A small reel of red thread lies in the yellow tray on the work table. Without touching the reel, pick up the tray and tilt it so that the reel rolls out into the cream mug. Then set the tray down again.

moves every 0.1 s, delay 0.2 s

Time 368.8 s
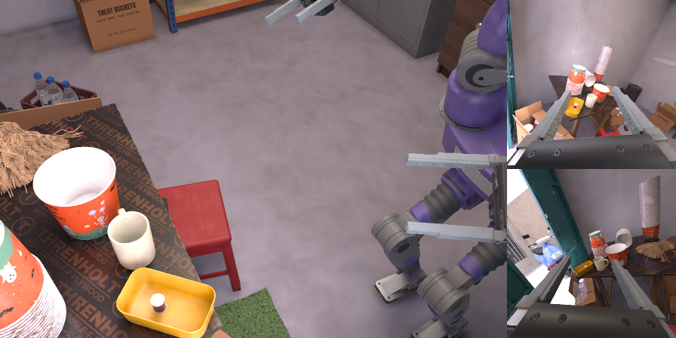C547 R510630475432507427436541565080e635583479 L545620351401507516512462592080e666582419

hold
R499503494501499500500
R496507484504498500493
R493512470507496499500
R491516459510495499493
R489519453511494499500
R489521452512494499493
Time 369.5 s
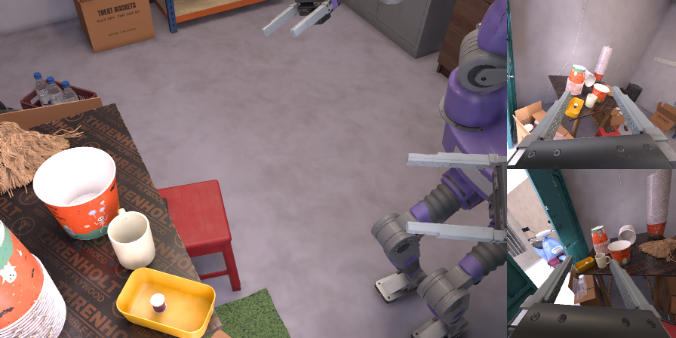C547 R507634466435513425433536565067e635583481 L545620351401507515512462592080e666582419

R489521452512494499500
R489520452512494499493
R489521453512494499500
R489522453512494499493
R489521453512494499500
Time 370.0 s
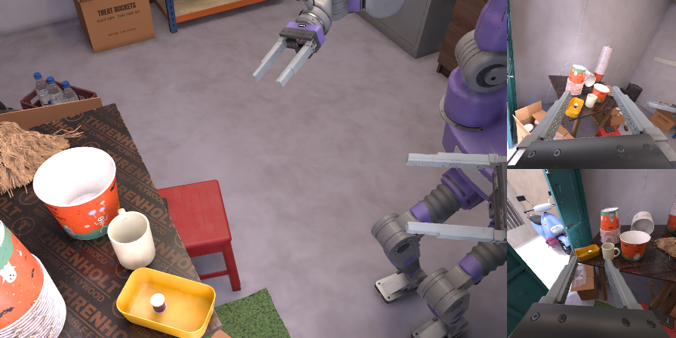C547 R501645440444531423426523563052e630582486 L545620351401507515512462592080e666582419

R489521453512493499493
R489522453512493499500
R489522454512494499494
R489522454511494499500
R489522455511494499493
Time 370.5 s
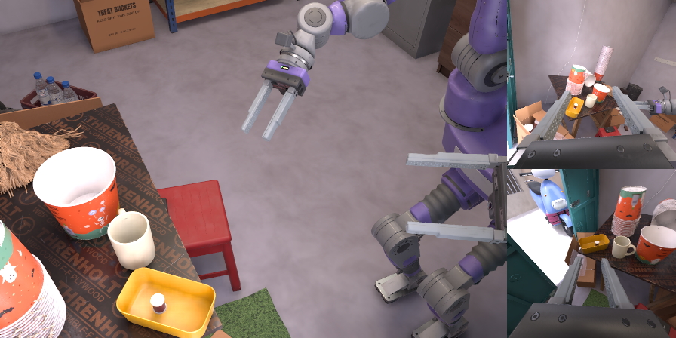C547 R495657415454549426419511558033e616583486 L545620351401507515512462592080e666582419

R489523455512494499500
R489523455512494499495
R489523456512494499500
R489524456511494499500
R489525456511494499500
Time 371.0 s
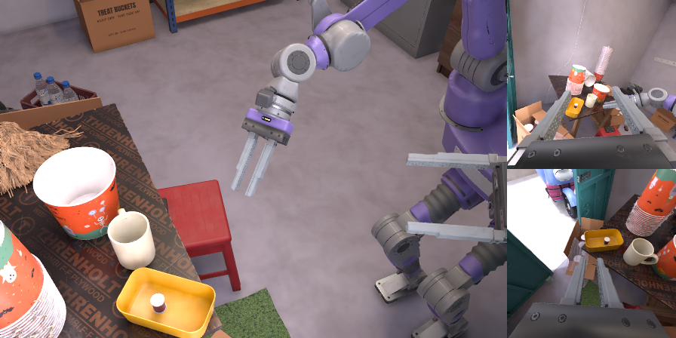C547 R489669390463565434413501549020e599590477 L545620351401507515512462592080e666582419

R489525457512494499500
R489527458512494499500
R489529459511494500500
R489529464510494500500
R490528470509495499500
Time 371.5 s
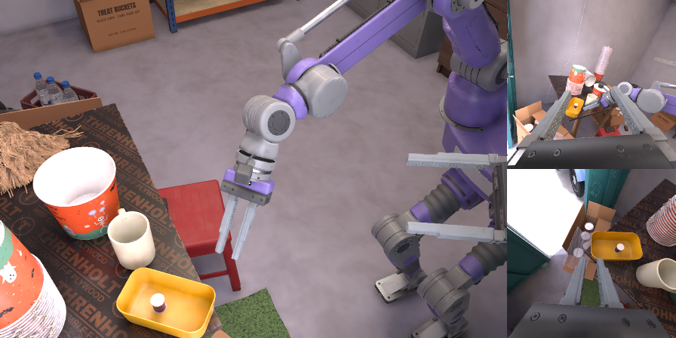C547 R483683366471579446408493538020e583605461 L545620351401507515512462592080e666582419

R493523479507496499500
R496517489505497500500
R498509496
R499503499
hold
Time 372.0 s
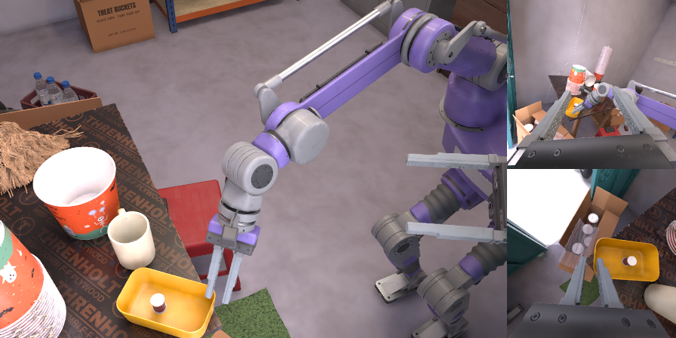C547 R479695355476586455405489530020e573625448 L545620351401507515512462592080e666582419

R500500500
hold
R498501500
R494504500501500500500
R493510499
R494517497
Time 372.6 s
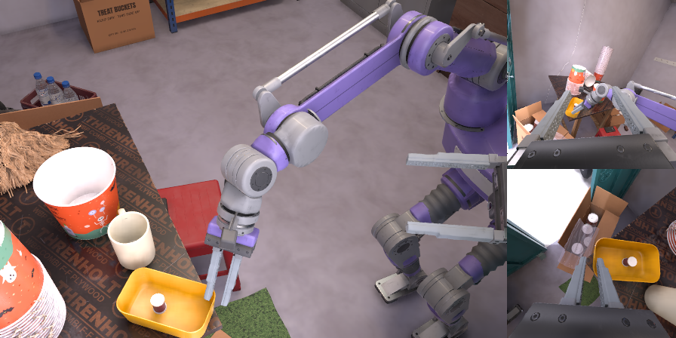C547 R478696354476586455405489530020e573626448 L545620351401507516512462592080e666582419

R495520495
R496519495
R497515496
R498511497
R499507498
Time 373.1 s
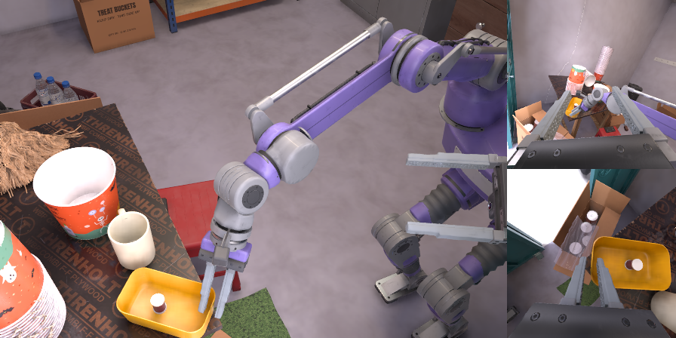C547 R475705353476586456405489530020e570634445 L545620351401507515512462592080e666582419

hold
hold
R500500500500500500480
hold
hold
hold
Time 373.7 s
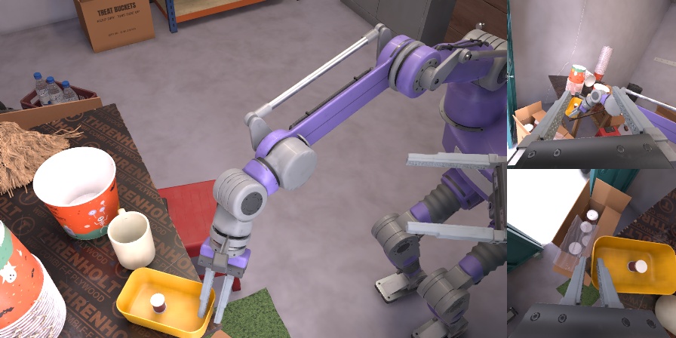C547 R474708352476586456405489530020e569637445 L545620351401507515512462592080e666582419

hold
hold
R500491500
R500481500499501500500
R500469500496505498500
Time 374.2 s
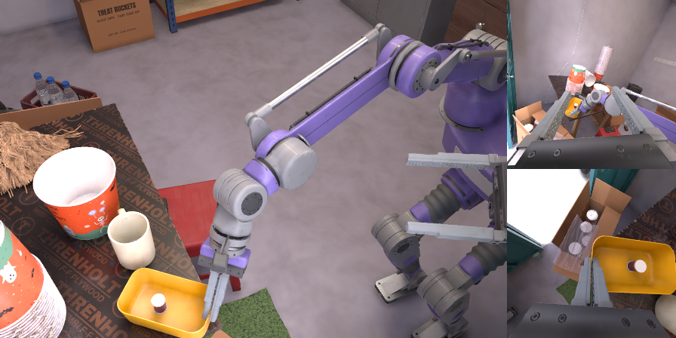C547 R474707352476586456405489530003e569637445 L545620351401507516512462592080e666582419

R499459500492508496500
R498456500489510494500
R497459500487511493500
R495460500486510493500
R494461501485508494500
